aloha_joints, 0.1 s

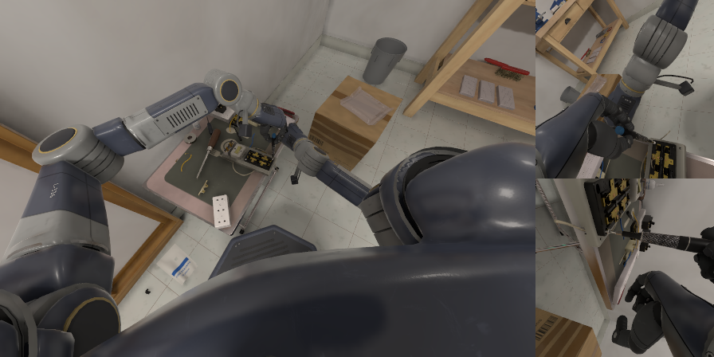R joints 93 35 -119 112 -18 -49 -9, 490 -269 522, 52 -62 -59, 77 64 0, 13, tips 18 27 106, 18 67 108, 7 44 74, -10 40 66, -21 39 59. L joints 4 78 -84 74 95 -57 -31, 440 -153 611, 2 -3 -100, 8 100 -3, 5, tips 12 -37 124, 23 -54 125, 7 -59 126, -10 -43 56, -22 -42 51. Torso joints 244. Camera 91 -20 1083, 42 -14 -90, -31 -95 0
[0.078, 1.364, -1.474, 1.296, 1.659, -0.997, -0.545, 0.05, 0.012, -0.037, 0.124, 0.023, -0.054, 0.125, 0.007, -0.059, 0.126, -0.010, -0.043, 0.056, -0.022, -0.042, 0.051, 1.620, 0.616, -2.069, 1.955, -0.314, -0.854, -0.149, 0.14, 0.018, 0.027, 0.106, 0.018, 0.067, 0.108, 0.007, 0.044, 0.074, -0.010, 0.040, 0.066, -0.021, 0.039, 0.059, 0.244]

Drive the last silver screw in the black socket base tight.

[0.112, 1.420, -1.572, 1.456, 1.387, -0.877, 0.022, 0.00, 0.015, -0.051, 0.119, 0.022, -0.049, 0.123, 0.006, -0.049, 0.122, -0.011, -0.043, 0.056, -0.021, -0.041, 0.051, 1.618, 0.616, -2.067, 1.956, -0.311, -0.856, -0.150, 0.14, 0.018, 0.027, 0.106, 0.018, 0.067, 0.108, 0.007, 0.044, 0.074, -0.010, 0.041, 0.066, -0.021, 0.039, 0.059, 0.243]
